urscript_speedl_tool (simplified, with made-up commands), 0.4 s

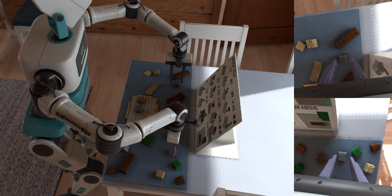R 122 1169 786, 0 100 0, -22 0 -97, 46. L 166 1168 1228, 0 100 0, 99 0 -11, 45. Base. Camera 1224, 1 73 68, 100 -1 0

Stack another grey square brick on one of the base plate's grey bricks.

right: speedl(in_tool([0.000, 0.000, 0.000, 0.00, 0.00, 0.00]), a=5)
right: rq_move(164)
left: speedl(in_tool([0.001, 0.000, 0.007, 0.00, 0.00, 0.00]), a=5)
left: rq_move(164)
set_base([0.000, 0.000, 0.000])
